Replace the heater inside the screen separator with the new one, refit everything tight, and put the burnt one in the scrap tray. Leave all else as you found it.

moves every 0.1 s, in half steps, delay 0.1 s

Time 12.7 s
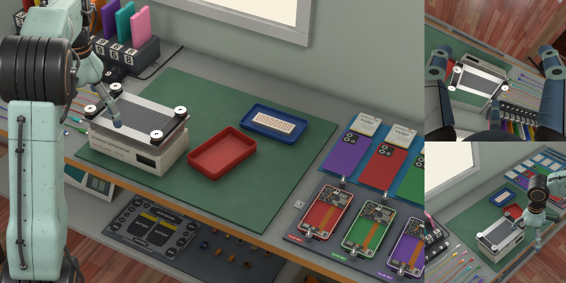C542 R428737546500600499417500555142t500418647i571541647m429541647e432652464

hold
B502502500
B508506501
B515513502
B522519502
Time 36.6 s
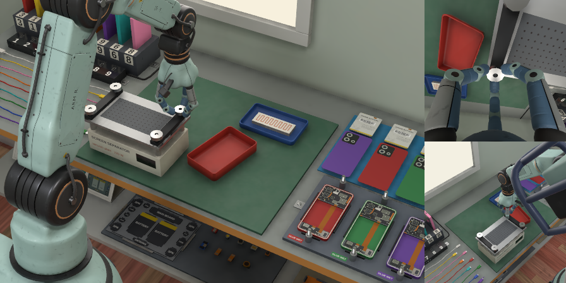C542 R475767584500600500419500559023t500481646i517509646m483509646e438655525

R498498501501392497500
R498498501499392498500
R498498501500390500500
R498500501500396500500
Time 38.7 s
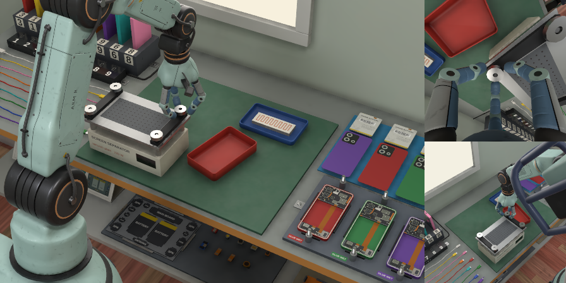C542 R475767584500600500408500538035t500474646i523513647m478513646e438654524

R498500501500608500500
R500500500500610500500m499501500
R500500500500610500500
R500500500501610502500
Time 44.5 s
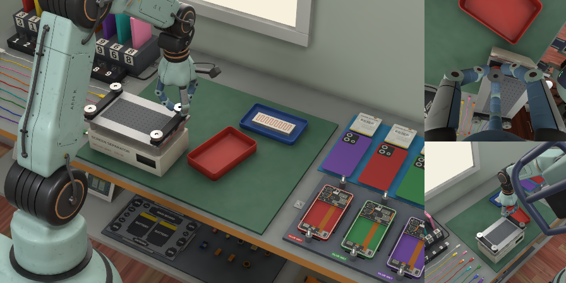C542 R475764584500600500432500427023t500481646i517509646m482510646e437653523

R509474534498538501500t500504498i493499497m507495496
R515482556500568500500
R518492570501590502500t500505498i493498497m509496496
R521498580501600502500i492497497m510495496
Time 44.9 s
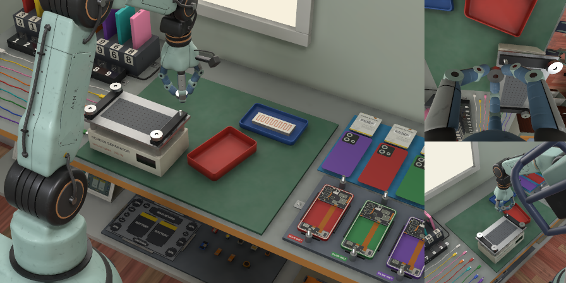C542 R477759593500600500409500459024t500481646i516511646m481510646e440657529

R524504585500600500500i492496497
R522518586502602499500m510496496
R521536580502602499500i493496497
R518552570503602501500
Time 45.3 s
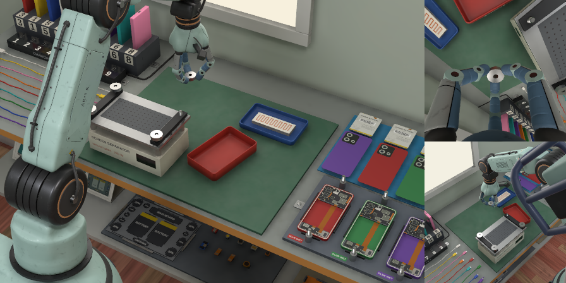C542 R482761612500600499406500534024t500481646i516510646m481510646e446668544

R517564564503600501500
R517568559502590499500
R516572558502576499500
R516574558502548499500
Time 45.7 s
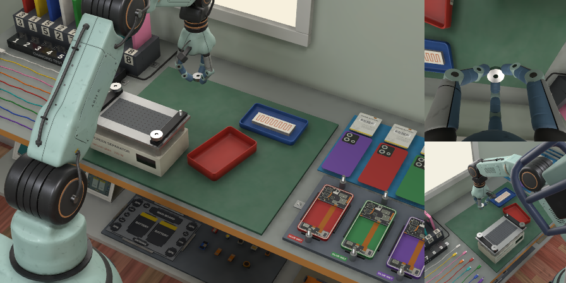C542 R486775626500600499451501587024t500481646i517510646m482511646e451683556

R516572558502520499500
R513568548
R509560534
R505548518503500501500
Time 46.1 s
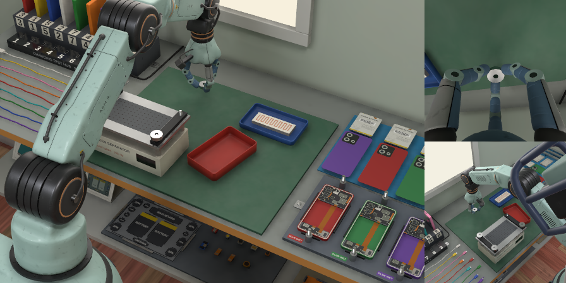C542 R489791638500600499465501594024t500481646i517510646m482511646e454700566

R500538504t500503499i494498498m509496496
R499520498500500500500i496499498m507496497
R500506500m508496497
Ri494498498
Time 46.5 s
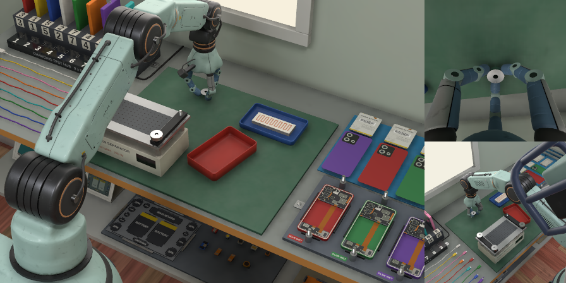C542 R490797639500600500466500594024t500481646i517510646m482511646e455703567

Rt500504499i493498498m509495496
Rt500503499i494498498m507496497
Rt500501499i498499499m503499499
Rt500499500i501501500m499501500
Rt500497500i503502500m497502500
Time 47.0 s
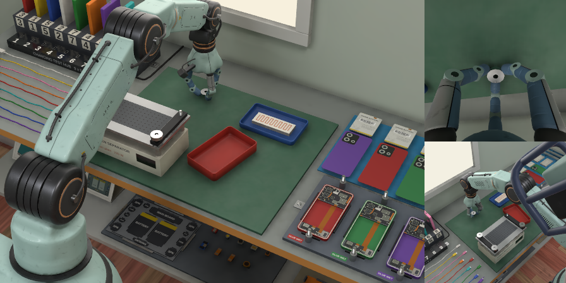C542 R490797639500600500466500594025t500480646i518510646m481511646e455703567

Rt500495500i505503500m496503500
Rt500492500i507504500m494503500
Rt500491501i508504501m494503501
Rt500492501i507504501m494503501
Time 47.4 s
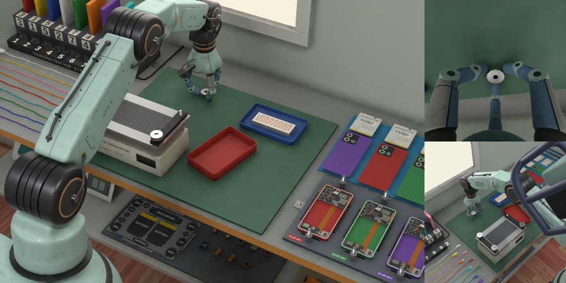C542 R489797639500600500465500594036t500474646i522513646m477513646e455703567

R500498500i506503501m495503501
R499484498t500496501m495502501
R497466495500502500500t500501500i499499500m501499500
R495446482500514500500t500506499i492496498m508495498
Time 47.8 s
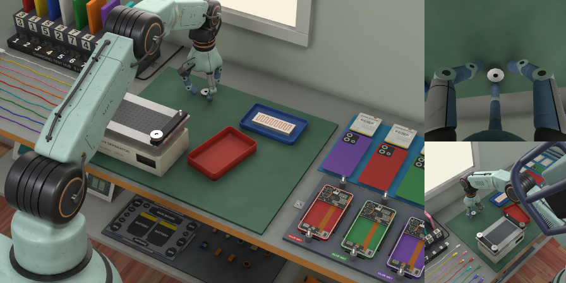C542 R489793639500600500466500594047t500469647i527515647m472516647e454700566

R489436467500530500500t500503500i497499500m503498500
R485430456500560500500t500503499i497498499m504498499
R482430451500590500500t500499501i502501501m498501501
R480428447501604502500
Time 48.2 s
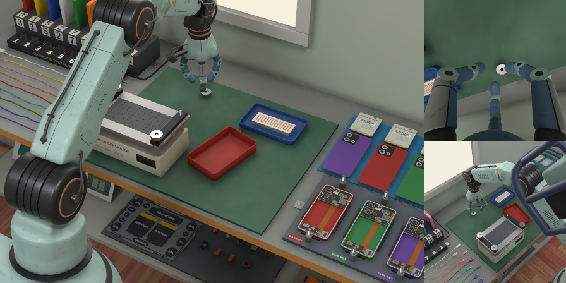C542 R486779630500600500510500600037t500473646i523513646m477513646e451684557

R481428444499610503500
R480430443499612503500
R479436441498610501500
R477446433498612501500
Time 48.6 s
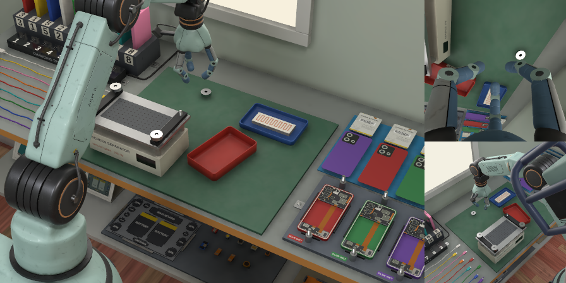C542 R481764617500600501581500559040t500472647i524514646m476514647e445669545

R473460426499612503500
R471478418501612502500
R469492414500612500500
R469500414498612501500
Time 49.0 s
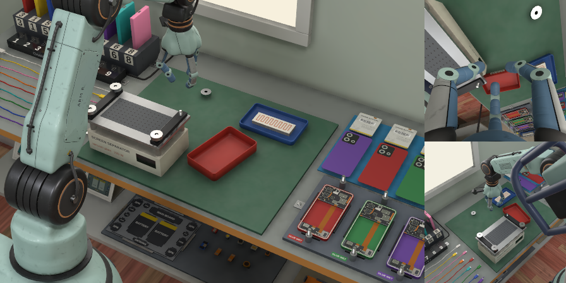C542 R475758599501600501598500478040t500472647i524514646m476514647e439657530

R470502416499612503500
R469502414499612503500
R468502413498612501500
R469504414500612500500
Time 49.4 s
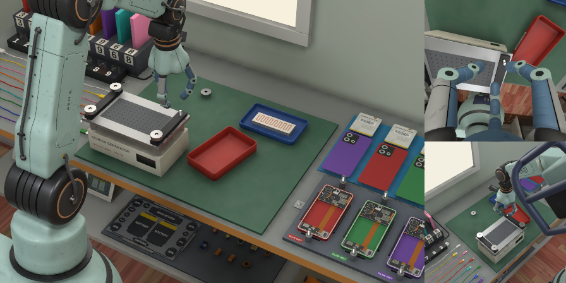C542 R468759580500600500549500413040t500472647i524514646m476514647e432650516

R472504420500610500500
R475502429499602503500
R480502443499588503500
R486508462498556501500
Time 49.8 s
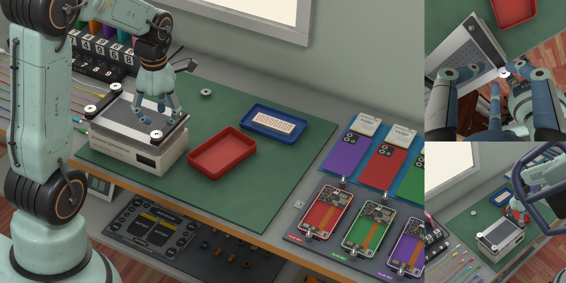C542 R463760564500600501475501403040t500472647i524514646m476514647e426646505

R492514477498526501500
hold
R499502498
hold
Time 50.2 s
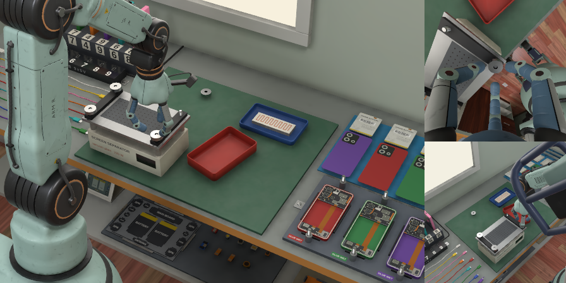C542 R461761561500600500464500407040t500472647i524514646m476514647e425646503

hold
R501514502
R503528501500502500500
R502530499
R499524498
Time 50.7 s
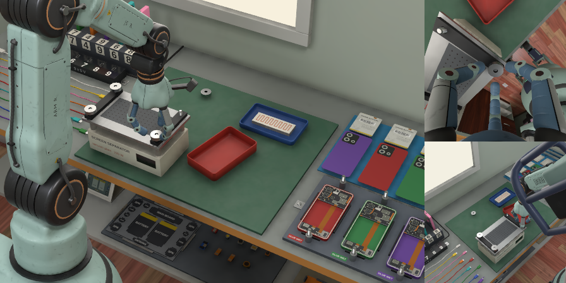C542 R462766561500600500463500407040t500472647i524514646m476514647e427647506

R499516498
hold
hold
hold
R500498500500498500500t500506500i496498500m505498500
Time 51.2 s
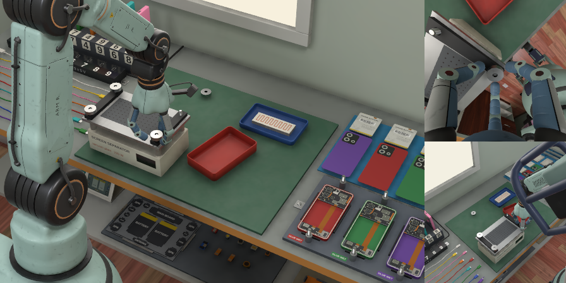C542 R462768561500600500463500407040t500472647i524514646m476514647e427647507

hold
R501500502500496500500t500506500i496498500m505498500
R501500502500494500500t500506500i496497500m505497500
R500500500499488498500t500506500i496497500m504497500
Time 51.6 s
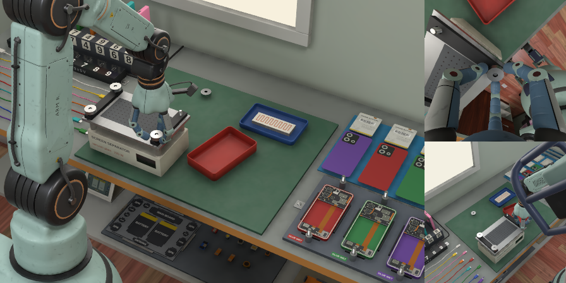C542 R462768561500600500466500406029t500479647i520512647m481512647e427647508

R500500500499480498500t500506500i496497500m501499500
R500500500500468500500t500501499i495498500
R500500500500456500500t500511494i488493494m514493493
R499500498500444500500t500519490i479487487m524487486
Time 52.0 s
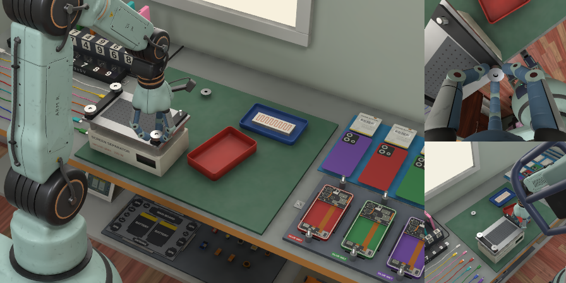C542 R462768561500600500489500401025t500481647i517511647m481510647e427647507

R500500500500432500500t500521489i478485485m527486484
R500500500500418500500m525487485
R500500500500406500500
R500498500500400500500t500521489i478484485m526486484
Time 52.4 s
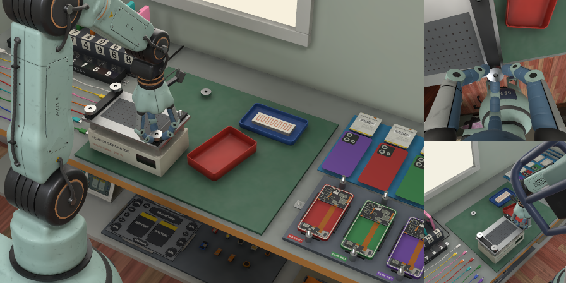C542 R462768561500600500548500412022t500482647i516511646m482510646e427647507

R500498500500396500500
R500500500500396500500t500523487i475482482m529485481
R500500500499396498500t500526485i473480478m531483478
R500498500499396498500t500527484i472480477m533482476
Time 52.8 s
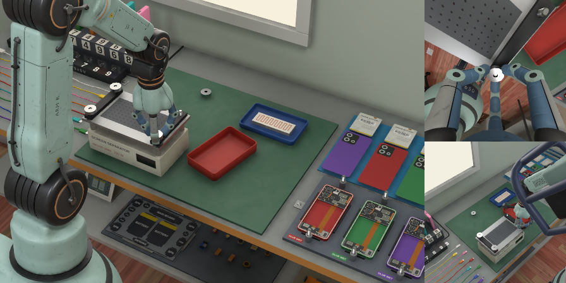C542 R462768561500600500596500472022t500482646i516511646m483510646e427647507

R500498500500398500500m532482477
R502498499500398500500
R501498502500396500500
R501498502499398498500
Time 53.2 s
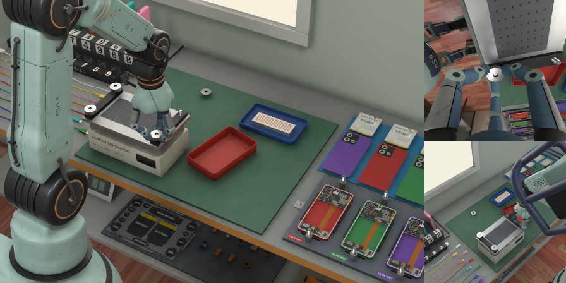C542 R462768561500600500588500548022t500482646i515510646m484511646e427647507

R500498500499398498500
R500498500500396500500
R501498502500398500500
R501498502500398500500i473479478m530480478
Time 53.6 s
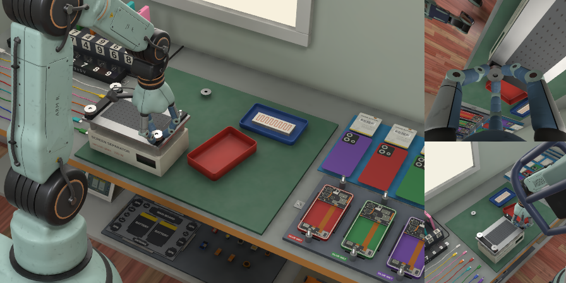C542 R462768561500600500529500596021t500482646i516510646m484511646e427647507

R501498502499396498500
R501498502499396498500
R500498500500396500500
R500498500500396500500
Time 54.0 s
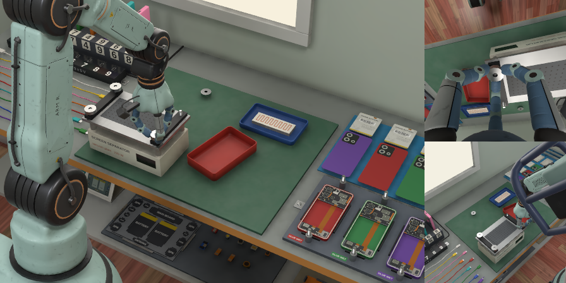C542 R462768561500600500452500588021t500482647i516510646m484511646e427647508

R500498500500398500500
R500498500500400500500
R500498500500398500500
R500498500499398498500m529479478
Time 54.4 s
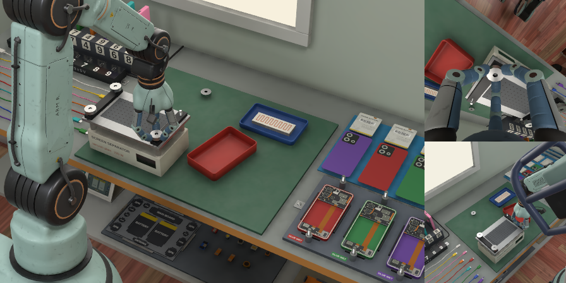C542 R462768561500600500404500529021t500482647i516510646m484511646e427647507

R500498500499398498500
R500498500500398500500
R500498500500400500500
R500498500500412500500
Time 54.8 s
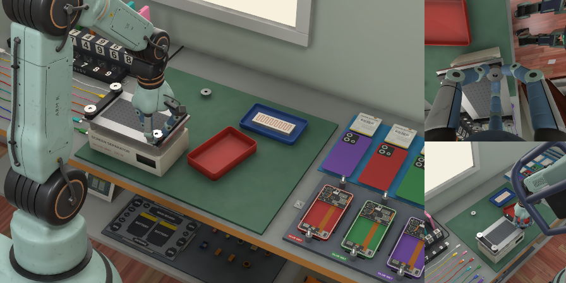C542 R462768561500600500411500454021t500482647i516510646m484510646e427647507

R500498500500432500500
R500498500500460500500t500525486i475480480m526480480
Rt500520490i481483486m520483486
R501500502500498500500
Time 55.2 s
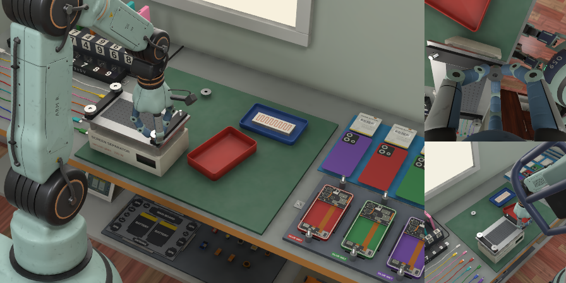C542 R462768561500600500431500428022t500481647i516510646m484510646e427647507

hold
Rt500516493i485488491m516488491
R501498502500502500500t500506498i495495498m506495498
R501498502500508500500t500499500i501500500m499500500
R500500500500530500500t500497500i502501500m497501500
R500500500500556500500t500495499i504502499m496502499
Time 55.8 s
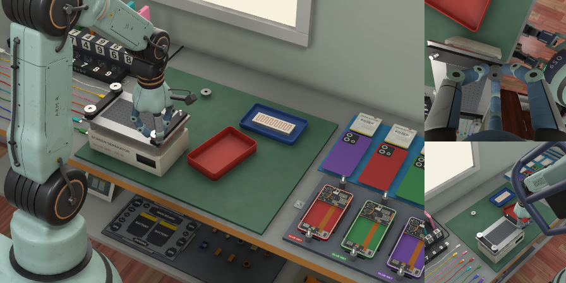C542 R462767561500600500427500431026t500480647i518511647m482512647e427647507

R500500500500582500500t500493499i505503499m494502499
R500500500500600500500i505503500m496502500
R500502500501604502500t500498500i503502500
R500502500501608502500m499500500
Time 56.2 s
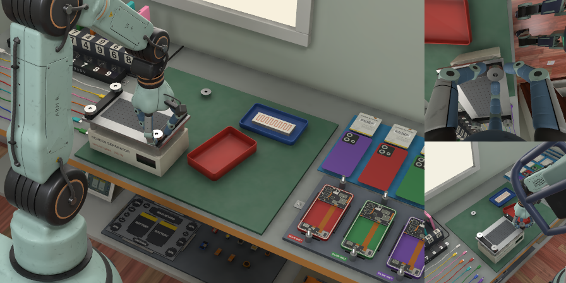C542 R462767561500600500401500489037t500473646i523513646m477513646e427647507

R500500500500608500500
R500500500500610500500
R500500500501608502500
R500500500501608502500
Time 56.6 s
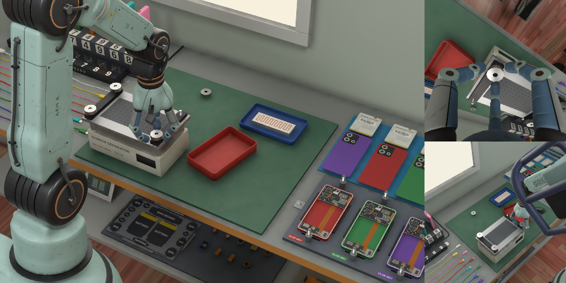C542 R462768561500600500424500565037t500474646i523514646m477513646e427647507

R500500500500610500500
R500500500500608500500
R500500500501608502500
R500500500501608502500
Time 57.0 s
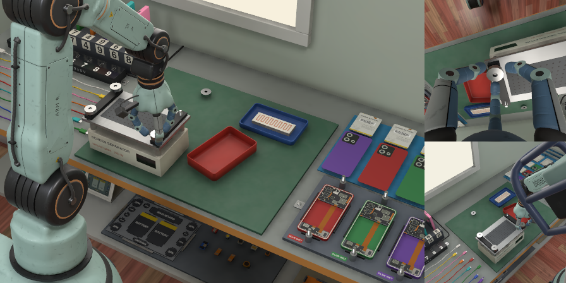C542 R462768561500600500497500600037t500474646i523514646m477513646e427647507

R500500500500606500500
R500500500500608500500
R500500500501610502500
R500500500501610502500
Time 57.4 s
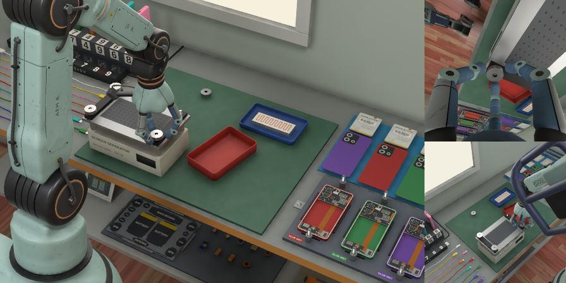C542 R462768561500600500571500571037t500474646i523514646m477513646e427647507

R500500500500608500500
R500500500500606500500
R500500500500608500500
R500500500502606499500
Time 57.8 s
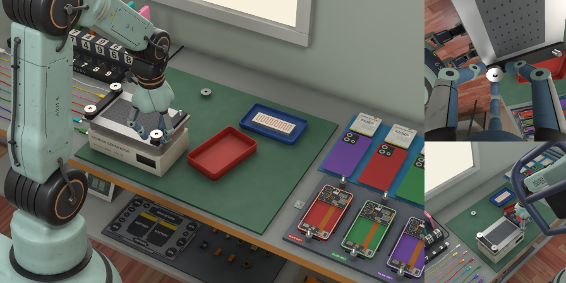C542 R462768561500600500600500496037t500474646i523514646m477513646e427647507

R500500500502608499500
R500498500501606502500
R500500500501590502500
R500500500500570500500
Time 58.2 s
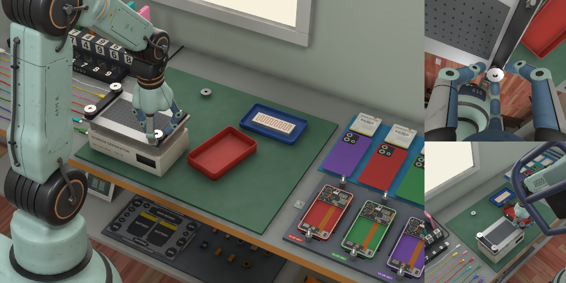C542 R462767561500600500567500426037t500474646i523514646m477513646e427647507

R500500500500540500500
hold
hold
Rt500505500i497498500m504498500
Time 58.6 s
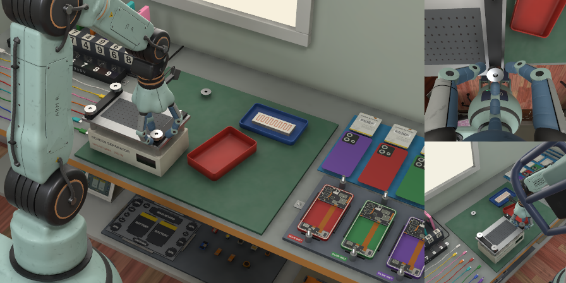C542 R462768561500600500547500412037t500474646i523514646m477513646e427647507

R500500500500496500500
R500500500500492500500t500505500
R500500500500488500500t500505500i497498500m504498500
R500500500500472500500t500502500i497498500m504498500
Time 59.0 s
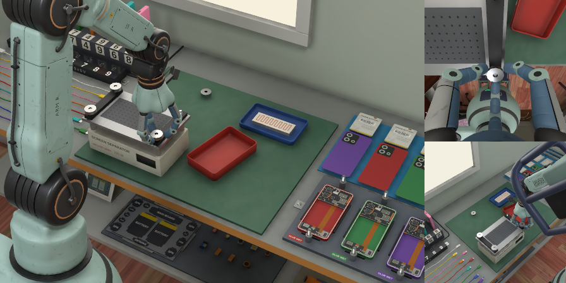C542 R462768561500600500550500414030t500478647i521512646m480511646e427647507

R500500500500452500500t500499500i497498501m504498500
R500500500499426498500i497498501m500501500
R502500499499404498500t500502499i499500500m502500499
R500500500500396500500t500507497i494496496m508496496
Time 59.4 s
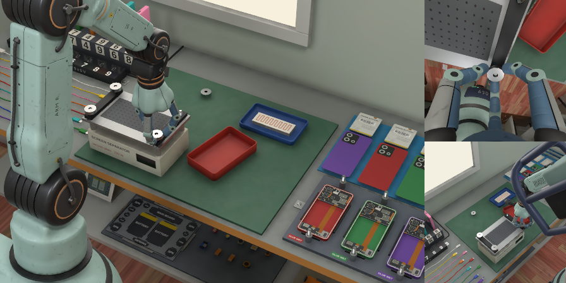C542 R462768561500600500583500444027t500478647i519511647m481511647e427647507

R500500500500392500500t500512495i488493493m514492493
R500500500500392500500t500515494i485491492m518490491
R500498500499392498500i486492493
R500498500499390498500
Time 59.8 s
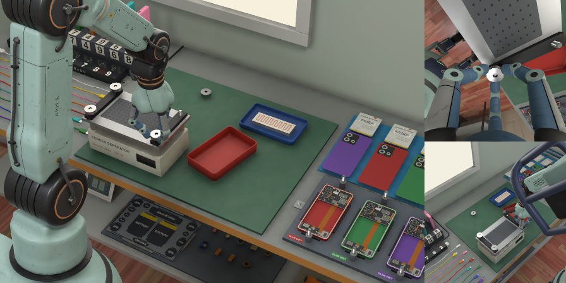C542 R462768561500600500597500523023t500480646i517510646m483510646e427647507

R501498502500392500500
R503498501500392500500
R503498501499394498500
R501498502499392498500
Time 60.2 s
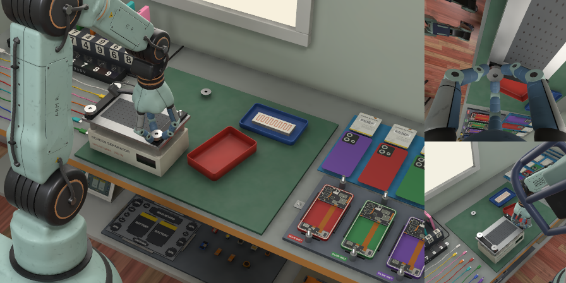C542 R462768561500600500550500587023t500480646i517510646m483510646e427647507

R501500502500392500500
R501500502500392500500
R501498502499392498500
R501498502499394498500
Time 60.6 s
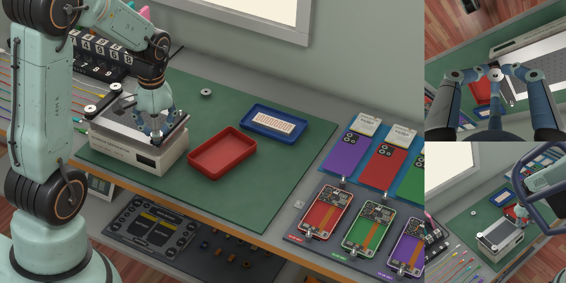C542 R462768561500600500470500595023t500480646i517510646m483510646e427647507

R501500502500392500500
R501500502500392500500
R499498503499392498500
R499498503499392498500
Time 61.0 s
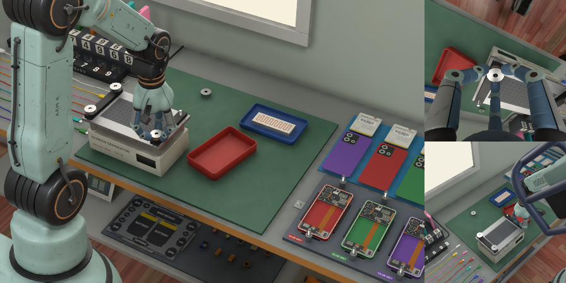C542 R462767561500600500409500542023t500480646i517510646m483510646e427647507

R501500502500394500500
R500500500500392500500i486494493
R498498501500394500500
R498498501500410500500
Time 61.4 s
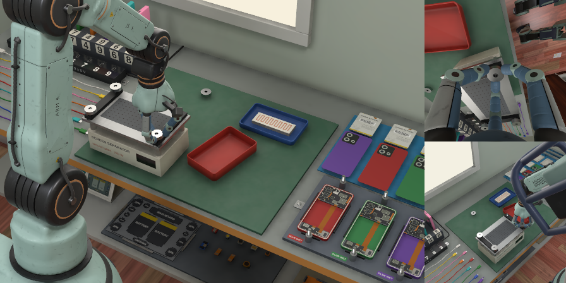C542 R462767561500600500407500463023t500481646i517510646m483510646e427647507

R498500501500430500500
R498500501500462500500
R500498500500488500500t500512494i488494494m515491492
Rt500514493i486493493m516491491
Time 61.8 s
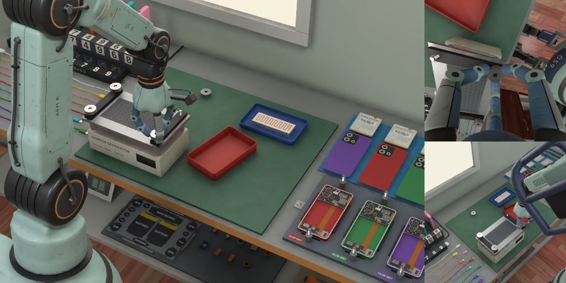C542 R462767561500600500431500428023t500481646i517510646m483510646e427647507

Rt500512495i489494495m514492493
Rt500509496i492495496m512493494
hold
Ri491496496
R499498498t500510496
hold
Rt500511495i490495496m513493493
Rt500512494i489494495m514492492
Rt500513494i487493494m516491491
Rt500507497i494497497m508495496
Rt500499500i500501500m500500501
R499498498500516500500t500498500i502501500m498501500
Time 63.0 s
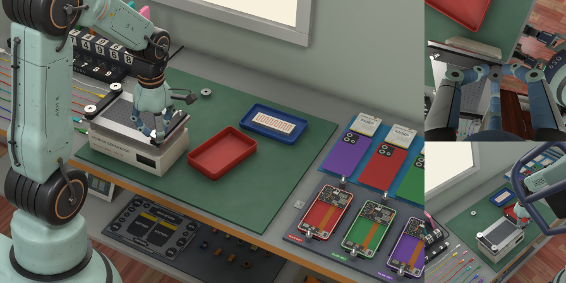C542 R462767561500600500431500428024t500480646i517510646m483510646e427647507

R497498499500542500500t500496500i504502500m497502500
R498500501500570500500t500495500i505503500m495503499
R500500500500592500500t500495500i505503500
R500500500500604500500t500497500i502501500
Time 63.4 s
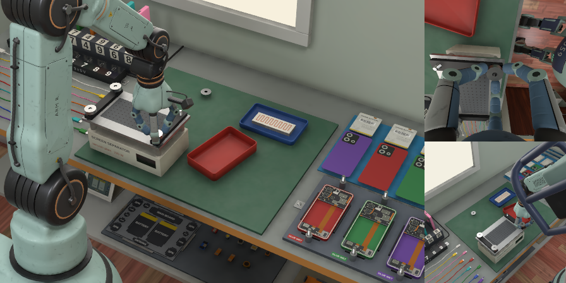C542 R462767561500600500408500460033t500475647i521513646m479512646e427647507

R500500500501608502500m499500500
R500500500503608501500
R500500500500606500500
R500500500500606500500
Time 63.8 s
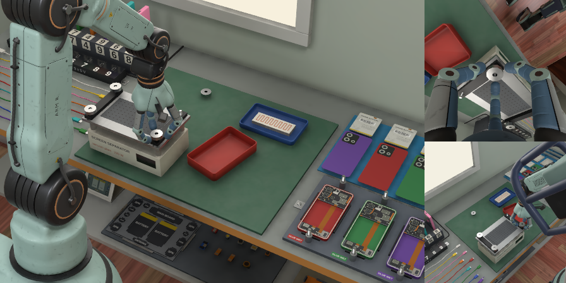C542 R462767561500600500408500539037t500473647i523513646m477513646e427647507

R501500502500608500500
R500500500501610502500
R500500500501608502500
R500500500500608500500
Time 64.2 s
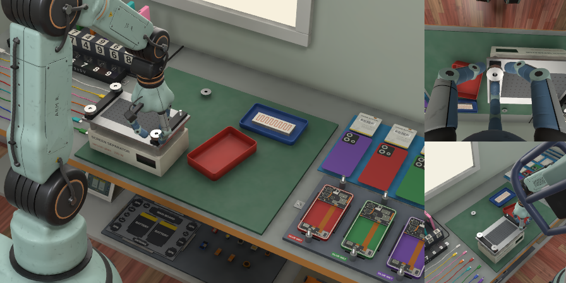C542 R462767561500600500467500594037t500473647i523513646m477513646e427647507

R500500500500608500500
R500500500501606502500
R500500500501608502500
R502500499500608500500
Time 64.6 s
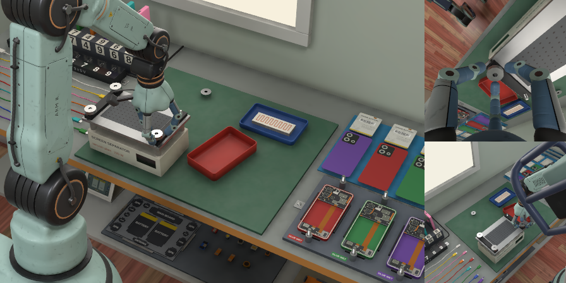C542 R462767561500600500546500589037t500473647i523513646m477513646e427647507

R500500500500606500500
R500500500500608500500
R500500500500610500500
R500500500503608501500
